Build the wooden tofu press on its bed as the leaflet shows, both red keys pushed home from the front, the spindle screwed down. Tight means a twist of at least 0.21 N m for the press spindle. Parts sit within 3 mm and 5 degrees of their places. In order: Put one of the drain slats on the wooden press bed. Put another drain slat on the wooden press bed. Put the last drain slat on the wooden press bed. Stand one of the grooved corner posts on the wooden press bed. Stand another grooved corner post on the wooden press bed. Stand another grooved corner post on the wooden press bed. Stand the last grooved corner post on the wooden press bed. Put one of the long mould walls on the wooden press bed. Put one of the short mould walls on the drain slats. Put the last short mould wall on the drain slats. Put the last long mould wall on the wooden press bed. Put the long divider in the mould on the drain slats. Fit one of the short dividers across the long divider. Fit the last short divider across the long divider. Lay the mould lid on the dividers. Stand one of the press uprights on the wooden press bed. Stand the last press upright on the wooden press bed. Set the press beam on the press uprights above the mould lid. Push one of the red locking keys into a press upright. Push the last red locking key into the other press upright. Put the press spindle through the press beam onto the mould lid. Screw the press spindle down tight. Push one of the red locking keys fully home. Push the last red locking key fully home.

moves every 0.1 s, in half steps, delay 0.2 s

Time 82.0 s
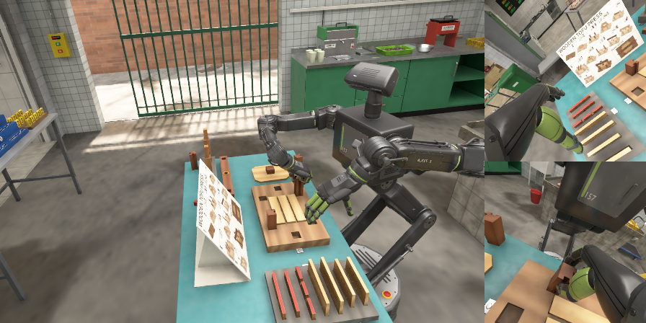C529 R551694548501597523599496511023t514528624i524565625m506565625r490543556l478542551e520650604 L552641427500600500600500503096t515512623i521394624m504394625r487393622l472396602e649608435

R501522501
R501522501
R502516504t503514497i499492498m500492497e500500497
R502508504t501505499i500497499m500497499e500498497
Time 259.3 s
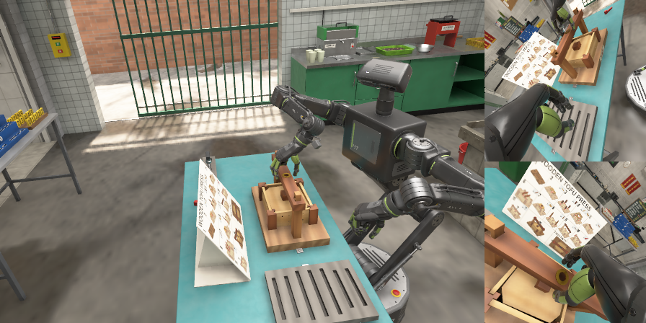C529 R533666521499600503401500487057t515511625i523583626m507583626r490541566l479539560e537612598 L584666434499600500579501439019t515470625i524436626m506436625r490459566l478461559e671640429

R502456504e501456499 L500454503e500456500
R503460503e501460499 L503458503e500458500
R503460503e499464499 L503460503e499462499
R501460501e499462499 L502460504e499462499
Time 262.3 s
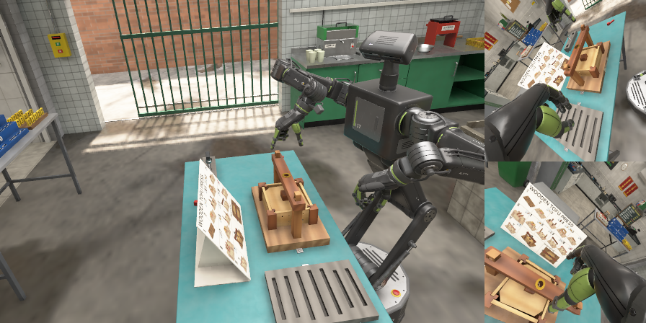C529 R533635521499600503401500487070t515490624i516604624m506544579r490541566l479539560e538584599 L584642434499600500579501439019t515470625i524436626m506436625r490459566l478461559e671616429

hold
hold
R501490520499502499500t500513502i499482502
R501488544500506497500
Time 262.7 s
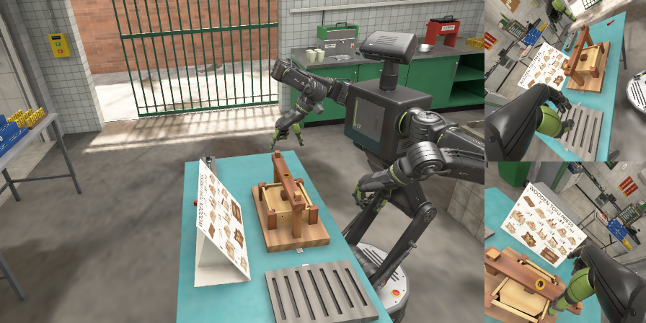C529 R533635521499600503401500487072t515488623i516605624m506544574r490541566l479539560e538584599 L584642434499600500579501439019t515470625i524436626m506436625r490459566l478461559e671616429

R500514575500514494500t500514501i500485501
R502546600498518493500i500490500e489522576
R503562615498520493500i500490500e491530591
R503564617498522493500t500502498i500489500e497536597
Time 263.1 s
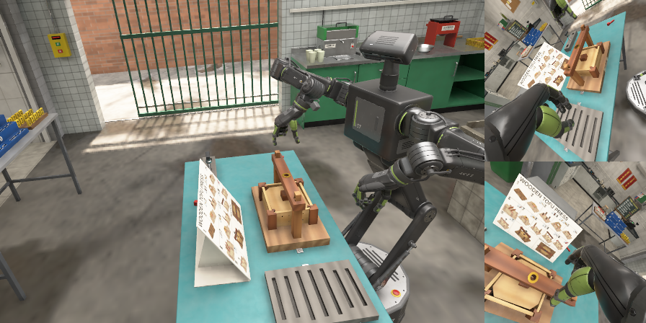C529 R533637532502600502400502494048t515503627i515587626m506544574r490541566l479539560e537585606 L584642434499600500579501439019t515470625i524436626m506436625r490459566l478461559e671616429

R503564617499522492500t500508499i500489499e504542597
R501562616499522492500t500511500i500494500e515544601
R503562615498522493500t500512500i500494500
R504562616498520493500t500511500
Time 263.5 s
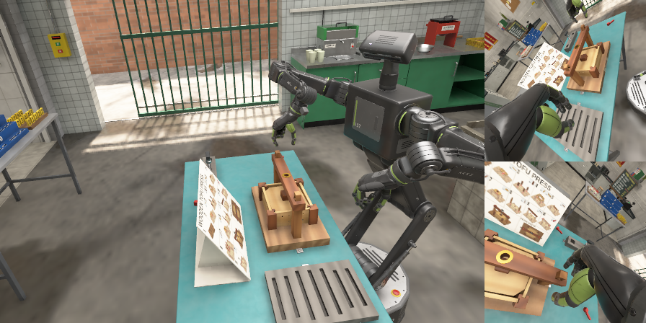C529 R534651557508600499401508509035t515509624i515574625m506544574r490541566l479539560e537593627 L583642435499600500579501439019t515470625i524436626m506436625r490459566l478461559e671616429

R503560617498520493500t500510500
R501562619498522493500t500503500i500493499r500500499
R503562617498522493500t500502500i500499500
R504562616498520493500t500505499i500494499 L501498501
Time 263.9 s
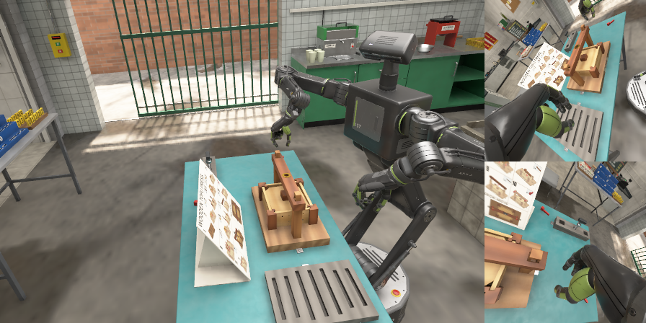C529 R534664582513599496404513525020t515522624i515570626m506544574r490541566l479539560e545604651 L584642434499600500579501439019t515470625i524436626m506436625r490459566l478461559e671616429

R504564616498520493500t500503500i500502500
R503564615500522494500
R503566615500522494500
R502570612498522493500
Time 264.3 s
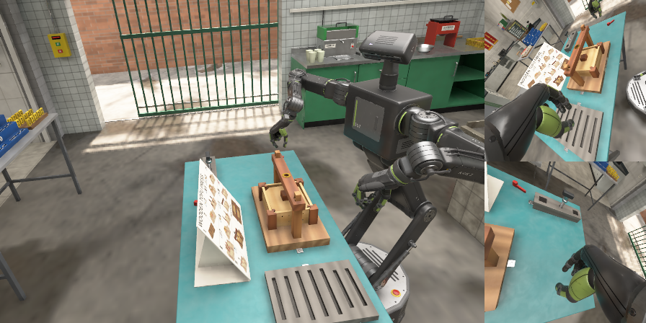C529 R535678606517598491410519539015t515525624i515567625m506544574r490540566l479539560e565615673 L584642435499600500579501439019t515470625i524436626m506436625r490459566l478461559e671616429

R502574603497520495500e588514530
R501576592497520495500
R501572571497516497500
R503566551499512499500
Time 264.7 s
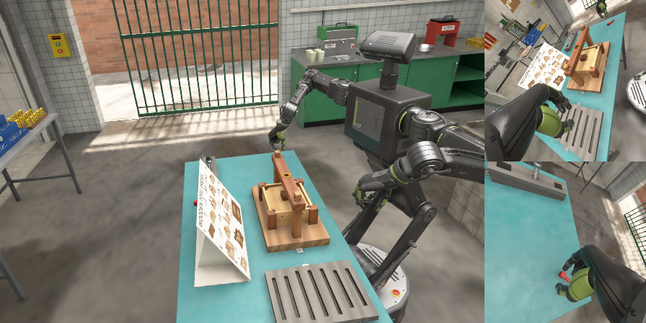C529 R535692627520597487417524551017t515525624i515569625m506544574r490540566l479539560e587620683 L584642435499600500579501439019t515470625i524436626m506436625r490459566l478461559e671616429

R502546525
R501528508
R500512500
hold
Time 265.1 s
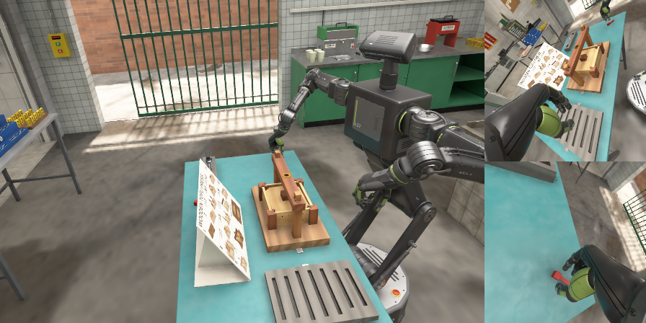C529 R535706638521596484422526557017t515525624i515569625m506544574r490540566l479539560e591620684 L584642435499600500579501439019t515470625i524436626m506436625r490459566l478461559e671616429

hold
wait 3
R500500497
hold
hold
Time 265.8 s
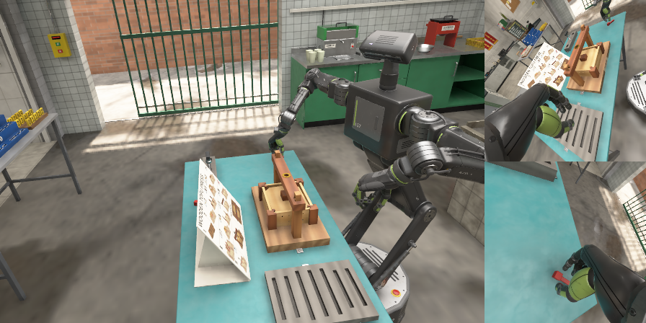C529 R535708638520597484422526557017t515525624i515569625m506544574r490540566l479539560e590620684 L584642435499600500579501439019t515470625i524436626m506436625r490459566l478461559e671616429

hold
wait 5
R501518501
R503536500501500499500t500505500i500496500
R503534500
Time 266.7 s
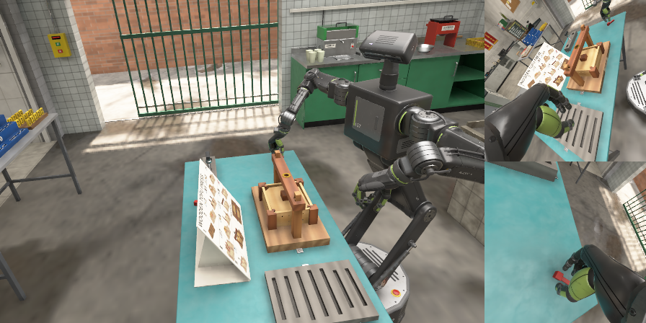C529 R535708638520597484422526557017t515525624i515569625m506544574r490540566l479539560e589620684 L584642435499600500579501439019t515470625i524436626m506436625r490459566l478461559e671616429

R500524500t500505500i500496500e476496494
R501512501t500505500i500496500e487496497
Rt500504500i500496500e493498499
Rt500504500i500496500
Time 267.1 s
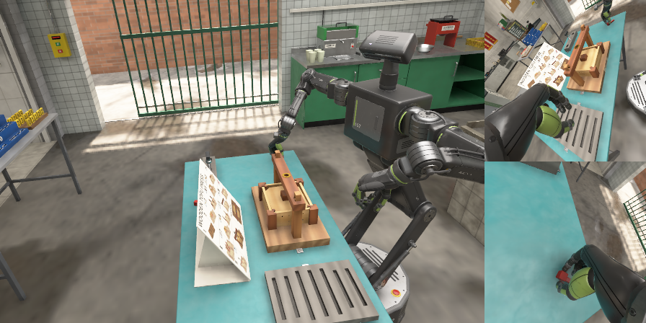C529 R535715638521597485422526557010t515529624i516565625m506544574r490540566l479539560e584619682 L583642435499600500579501439019t515470625i524436626m506436625r490459566l478461559e671616429

Rt500502499i500498499
R500500500t501508497i501493497m500500498r500500499l500500498
Rt501513496i502488496m500500497r500500497
Rt501514496i502487496m500500497l501500497
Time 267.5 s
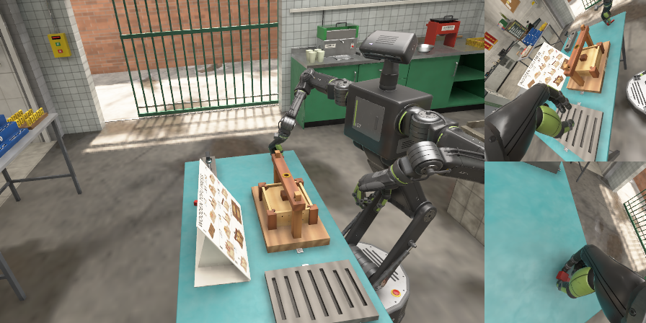C529 R536715638521597485422526558007t515532625i516563626m506544574r490540566l479539560e583619682 L584642435499600500579501439019t515470625i524436626m506436625r490459566l478461559e671616429

Rt501512496m500500497r500500497
R501484499500496500500t501512496m500500497r500500497l501501497
R502458494500490500500m500500497
R503436484499478501500m500500497r500500497l500500498
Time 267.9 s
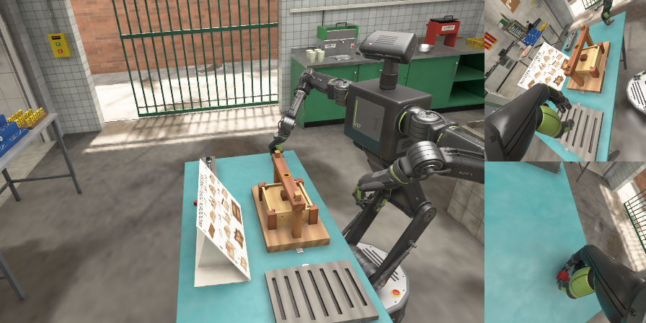C529 R535715638521597484422526557005t515533624i516562625m506544571r490540563l479539557e583619682 L584642435499600500579501439019t515470625i524436626m506436625r490459566l478461559e671616429

R504422471500460500500m500500497r499500497l500500498
R506416463500448500500
R507416458500444500500m500500497r500501498l500501498
R507416458500442500500
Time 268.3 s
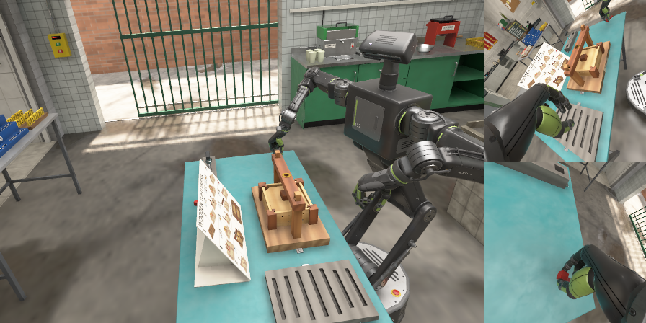C529 R536703634523597488414526543004t515534624i516562625m506544567r490540559l479539554e590618684 L584642435499600500579501439019t515470625i524436626m506436625r490459566l478461559e671616429

R507416458500440500500
R507416458500442500500m500501498r499501499l500501499
R506416460500442500500
R507422456500442500500
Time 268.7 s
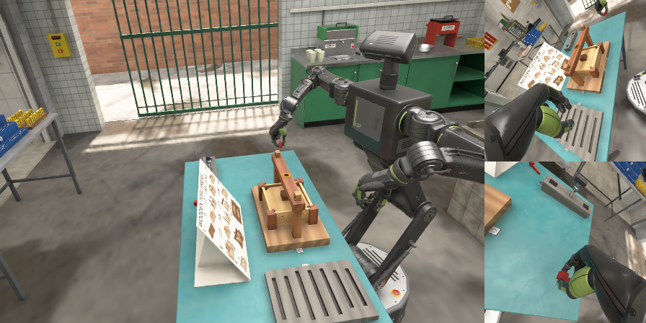C529 R537687627525597498404525509004t515534624i516562625m506544564r490541558l479540552e595616686 L584642435499600500579501439019t515470625i524436626m506436625r490459566l478461559e671616429

R508432449500442500500r500501499l500501499
R511448440501442499500
R512462433501442499500
R514476421499442499500
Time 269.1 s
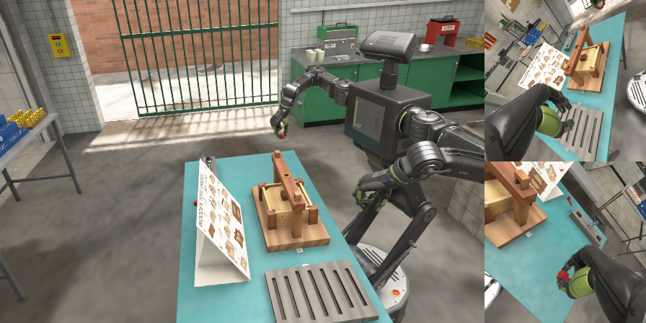C529 R539668616522597511411525462005t515534624i516562625m506545563r490542557l478541551e592616685 L584642435499600500579501439019t515470625i524436626m506436625r490459566l478461559e671616429

R515488414499444499500
R516494410500444500500
R516494410500442500500e407490445 Le500502500
R516490410500442500500
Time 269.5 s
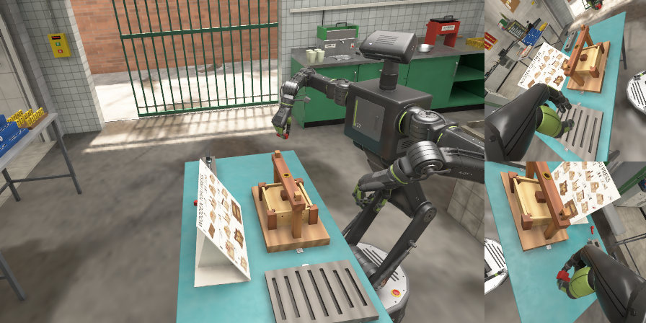C529 R542663600516597520435526428005t515534624i516562625m506545563r490542556l478542551e576616679 L584642435499600500579501439019t515470625i524436626m506436625r490459566l478461559e671616429

R516484410500442500500
R518482414499444499500
R516476415499446499500
R514486430499454501500
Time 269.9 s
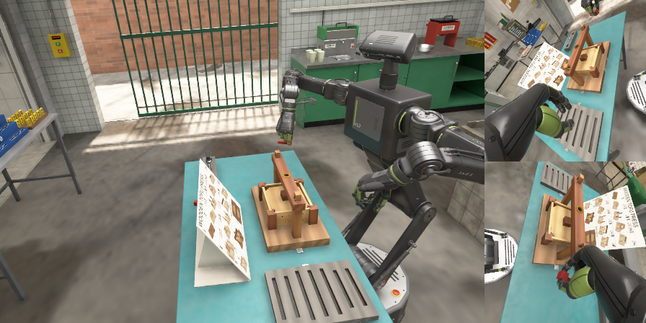C529 R544661580506596526472527408005t515534624i516562625m506545563r490542556l478542551e556614666 L583642434499600500579501439019t515470625i524436626m506436625r490459566l478461559e671616429

R512506447499464501500e461496444
R508520470499478499500e480500469
R504522490499490499500e492508488 Le497500500
R501518501
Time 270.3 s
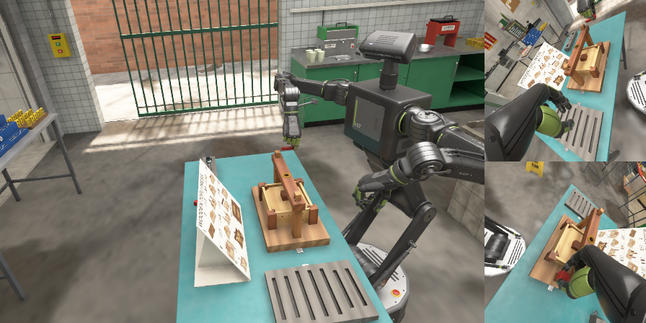C529 R547659564497596527505527404005t515534624i516562625m506545563r490542556l478542551e543612650 L583642434499600500579501439019t515470625i524436626m506436625r490459566l478461559e671616429

hold
hold
hold
hold
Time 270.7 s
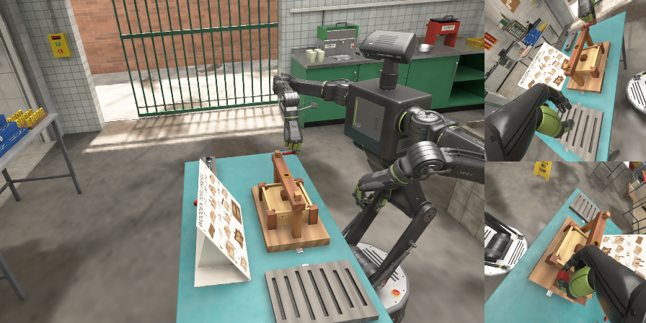C529 R547663563496596526510526404005t515534624i516562625m506545563r490542556l478542551e542614649 L584642434499600500579501439019t515470625i524436626m506436625r490459566l478461559e671616429

hold
R502498504
hold
R502498504
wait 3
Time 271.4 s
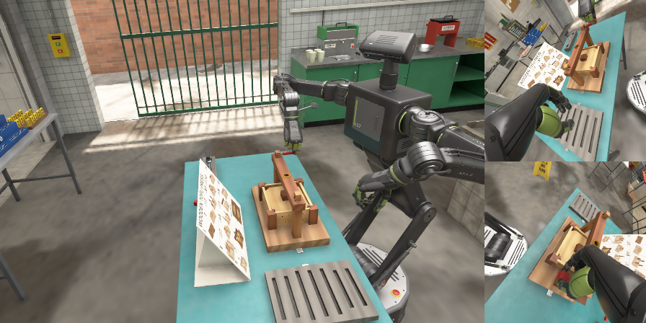C529 R547663563496596526509526404005t515534624i516562625m506545563r490542556l478542551e542614649 L584642434499600500579501439019t515470625i524436626m506436625r490459566l478461559e671616429

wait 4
R499500504493500499500
R498498506489500498500
R498498506484500497500
R498498506484498497500
R498498506487498497500
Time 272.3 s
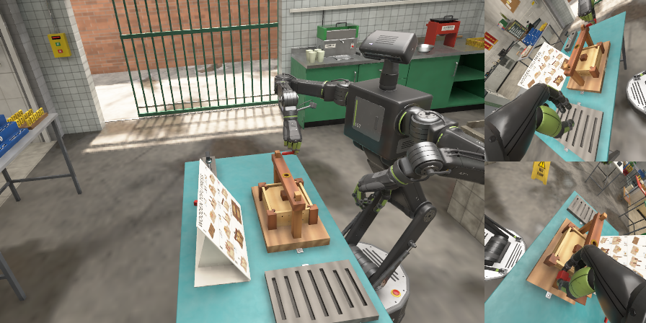C529 R547663563497598521510521403005t515534624i516562625m506545563r490542556l478542551e544614651 L584642434499600500579501439019t515470625i524436626m506436625r490459566l478461559e671616429

R499498504491500498500
R500500503
R500500503499500499500
hold
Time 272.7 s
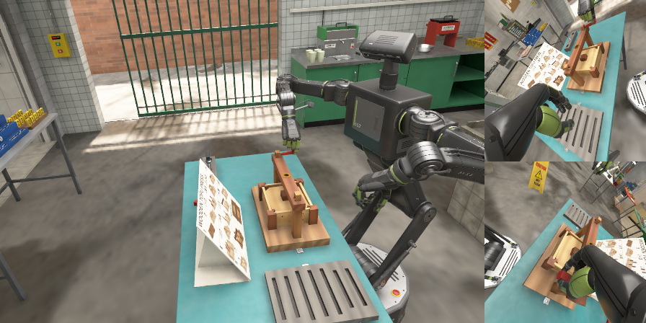C529 R546663563499599512511512401005t515534624i516562625m506545563r490542556l478542551e547616656 L584642434499600500579501439019t515470625i524436626m506436625r490459566l478461559e671616429

hold
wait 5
R497500500497500500500
R490502499494498500500t501510497i501487496r500501500
R486502501
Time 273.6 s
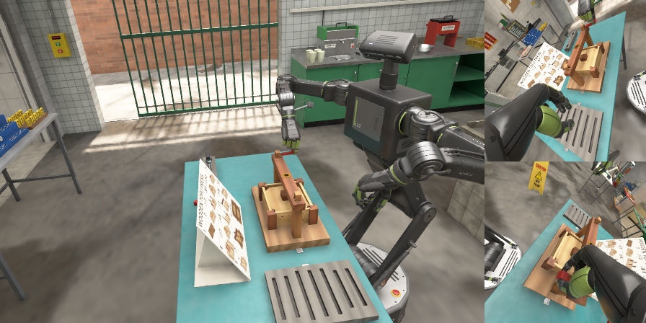C529 R546663563500599512511512401005t515534624i516562625m506545563r490542556l478542551e547616656 L584642434499600500579501439019t515470625i524436626m506436625r490459566l478461559e671616429

R484500500
R487500499
R489500501
hold
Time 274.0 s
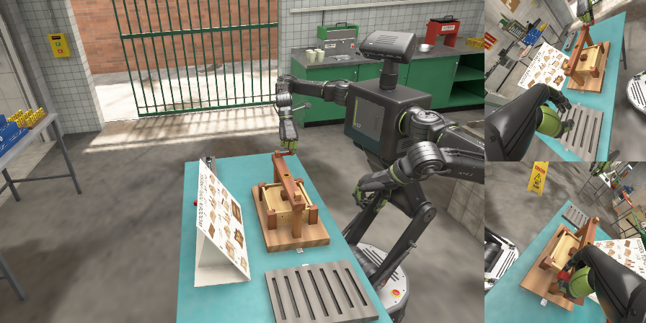C529 R544664563499600510512510401005t515534624i515562625m506545563r490543556l478542551e547617656 L584642434499600500579501439019t515470625i524436626m506436625r490459566l478461559e671616429

hold
hold
hold
R487498499
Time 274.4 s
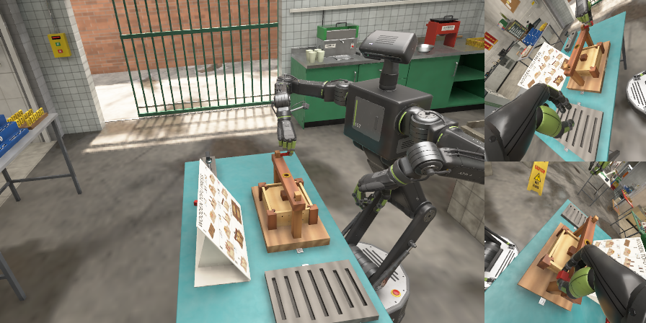C529 R542664563499600510512510401005t515534624i515562625m506545563r490543556l478542551e547617656 L584642434499600500579501439019t515470625i524436626m506436625r490459566l478461559e671616429

R472498499
R467498498
R473498497
R479498500
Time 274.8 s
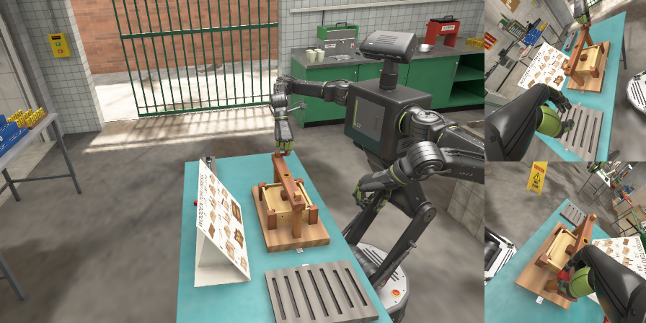C529 R539664562500600510512510401005t515534624i515562625m506545563r490543556l478542551e546618655 L584642434499600500579501439019t515470625i524436626m506436625r490459566l478461559e671616429

R484498500
R489498501
R493498502
R496498502
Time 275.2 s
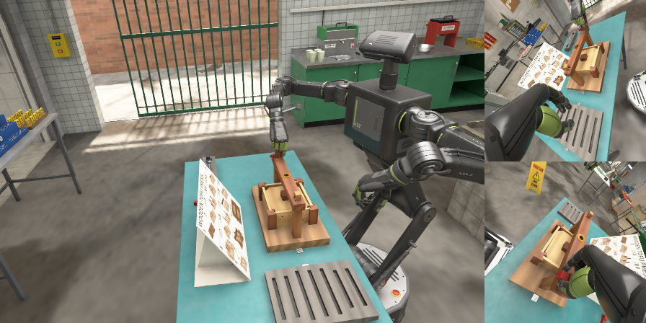C529 R533664561500600510512510401005t515534624i515562625m506545563r490543556l478542551e545618654 L584642434499600500579501439019t515470625i524436626m506436625r490459566l478461559e671616429

hold
hold
hold
Rt500505499i501493498
Rt500501500i500499500
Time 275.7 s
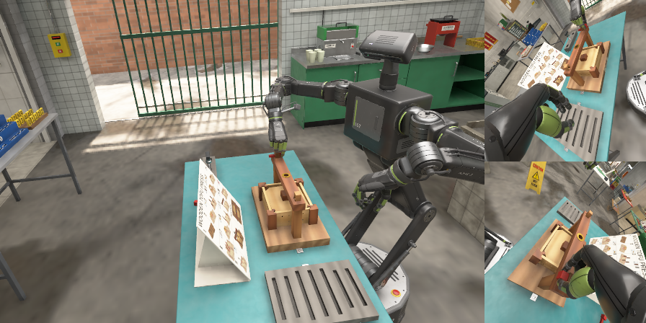C529 R532664561500600510512510401005t515534624i515562625m506545563r490543556l478542551e545618653 L584642434499600500579501439019t515470625i524436626m506436625r490459566l478461559e671616429

Rt500498500i500502500
Rt500496500i500504500
Rt500493500i500506500m500500502r500499502l500499501
Rt500493500m500497504r500500504l501497503
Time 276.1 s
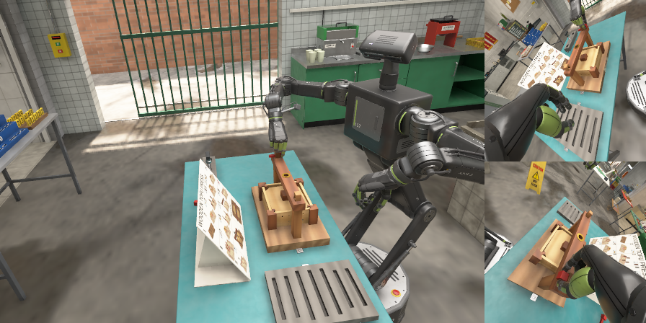C529 R532664561499600510512510401008t515532624i515564625m506545563r490543556l478542551e545618653 L584642434499600500579501439019t515470625i524436626m506436625r490459566l478461559e671616429

Rm500500505r500499505l500499504
Rt500498500m500500506r500499503l500499503
Rm500500506r500497504l500499506
Rm500500505r500498504
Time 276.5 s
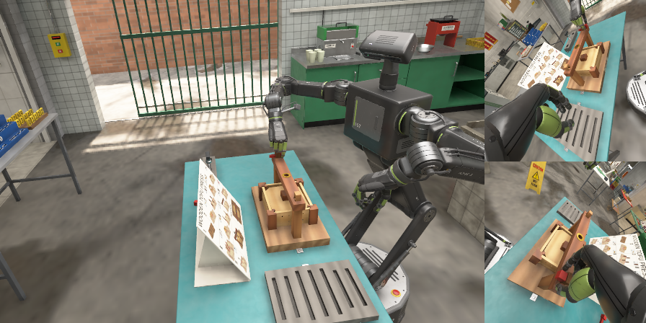C529 R532664561499600510512510401016t515525624i515569625m506543566r490543560l478540553e545618653 L584642434499600500579501439019t515470625i524436626m506436625r490459566l478461559e671616429

R501496501m500499503
R501494501m500500502r500500502
R501494501m500500502r500500502l501500501
hold
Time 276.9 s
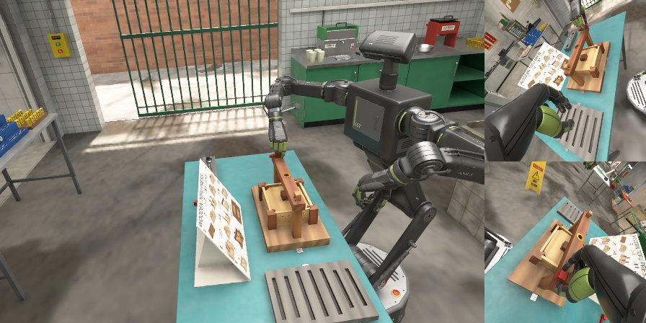C529 R532663561499600510512510401017t515524624i515569625m506543573r490540565l478539559e545618653 L584642434499600500579501439019t515470625i524436626m506436625r490459566l478461559e671616429

hold
R502472504
R501450514500502500500
R503456548497506500500e531482538
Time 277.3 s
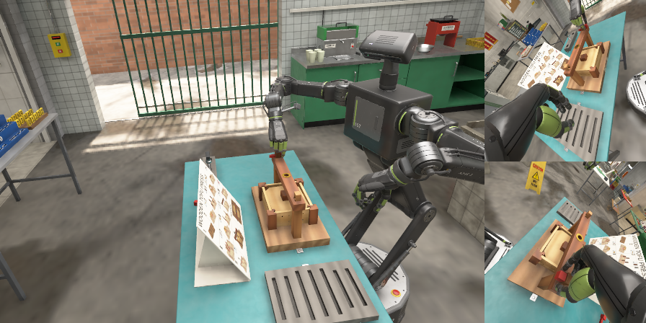C529 R532663561500600510512510401017t515524624i515569625m506543574r490540566l479539560e545618653 L584642434499600500579501439019t515470625i524436626m506436625r490459566l478461559e671616429

R504472586496510499500e560490572
R504488613494512500500e585500588
R504496622494514500500
R504502622496514499500
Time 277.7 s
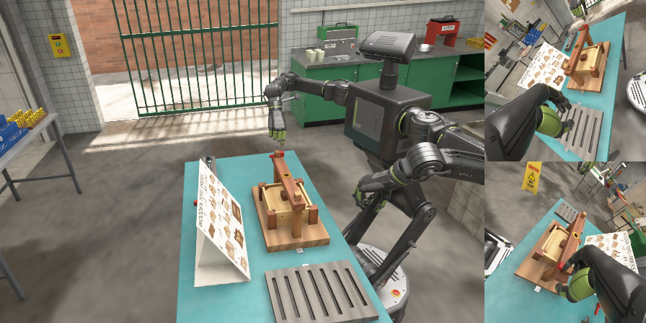C529 R532655573500600508507508401017t515524624i515569625m506543574r490540566l479539560e552615661 L584642434499600500579501439019t515470625i524436626m506436625r490459566l478461559e671616429

R503502620496514499500
R503502615494514500500
R504500607494512500500
R504500592497510500500
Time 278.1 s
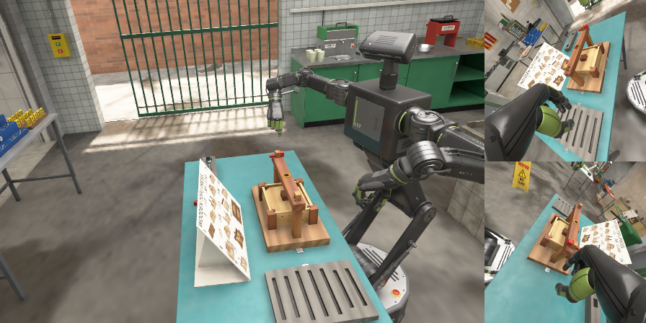C529 R533655600500600503496503400017t515524624i515569625m506543574r490540566l479539560e574616679 L584642435499600500579501439019t515470625i524436626m506436625r490459566l478461559e671616429

R503500572499508499500
R503500548500506500500
R500500530500504500500
R499498513
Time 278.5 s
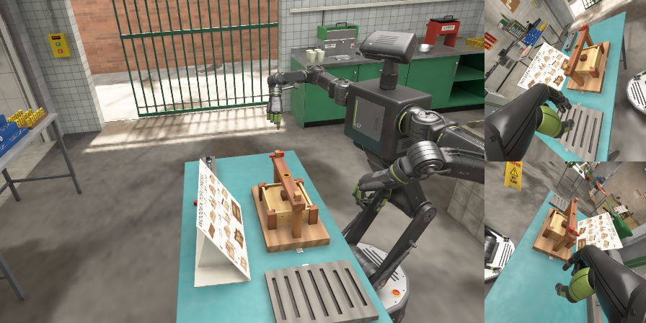C529 R534655617500600500489500401017t515524624i515569625m506543574r490540566l479539560e592616685 L584642435499600500579501439019t515470625i524436626m506436625r490459566l478461559e671616429

hold
R500498500
hold
hold
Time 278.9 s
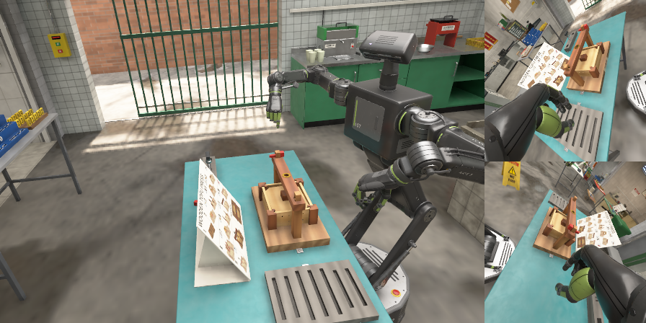C529 R534655620500600500488500401017t515524624i515569625m506543574r490540566l479539560e595615686 L584642435499600500579501439019t515470625i524436626m506436625r490459566l478461559e671616429

hold
hold
R501500499
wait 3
B499499505
B498495518
B496490536
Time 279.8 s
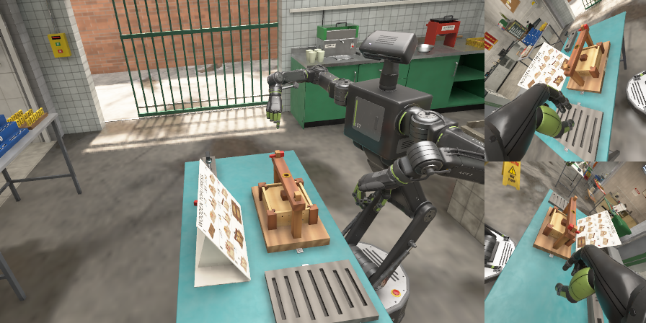C529 R534655620500600500487500401017t515524624i515569625m506543574r490540566l479539560e595615685 L584642435499600500579501439019t515470625i524436626m506436625r490459566l478461559e671616429

B493485551
B492483559
B493483559
B494485552
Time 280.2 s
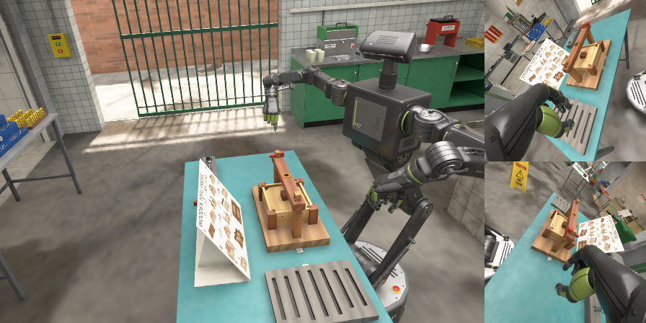C529 R528655613500600500497500400017t515524624i515569625m506543574r490540566l479539560e583615685 L596642433499600500585501447019t515470625i524436626m506436625r490459566l478461559e683616437

B495489539
B497494521
hold
hold
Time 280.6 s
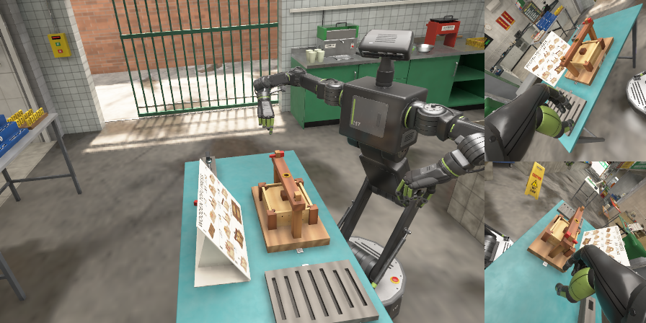C529 R522656603500600500513500401017t515524624i515569625m506543574r490540566l479539560e565615682 L616641436499600499592501461019t515470625i524436626m506436625r490459566l478461559e702616452

hold
hold
hold
hold
